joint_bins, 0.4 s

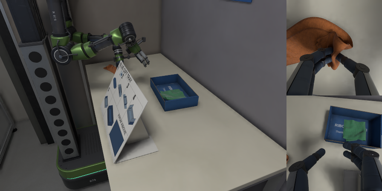R joints 15 -12 123 44 -99 66, 463 -224 201, 50 0 -87, 16 -98 9, 42, tips 0 -30 145, 12 29 147, -12 29 146. L joints -24 -11 99 32 -73 111, 361 49 32, 0 10 -100, 4 -99 -10, 3, tips 0 10 144, 12 -11 146, -12 -10 146. Torso joints 747. Base. Camera 156 -1223 625, 24 81 -53, 95 -30 -4

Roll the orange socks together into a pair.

128 128 128 128 128 128 87 128 128 128 128 128 128 128 128 128 122 137 121 132 131 134 0 128 128 127 128 128 128 128 129 127 128 128 128 128
